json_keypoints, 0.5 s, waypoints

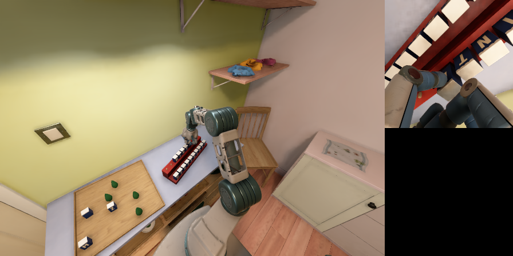R 538 -299 917, 22 -5 -97, 93 31 19, 19, tips 0 -17 157, -23 0 98, 0 21 159, -21 0 125. Base. Camera 6 108 1576, 61 -50 -62, -64 -77 0
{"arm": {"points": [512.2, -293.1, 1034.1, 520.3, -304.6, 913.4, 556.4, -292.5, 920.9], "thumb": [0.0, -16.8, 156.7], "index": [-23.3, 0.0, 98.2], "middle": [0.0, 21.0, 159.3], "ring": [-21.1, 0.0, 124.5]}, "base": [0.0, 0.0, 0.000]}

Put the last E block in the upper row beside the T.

{"arm": {"points": [515.8, -295.2, 1024.7, 525.8, -301.0, 904.6, 548.5, -293.6, 908.6], "thumb": [0.0, -9.6, 153.2], "index": [-23.1, 0.0, 97.9], "middle": [0.0, 9.5, 154.4], "ring": [-20.9, 0.0, 124.3]}}
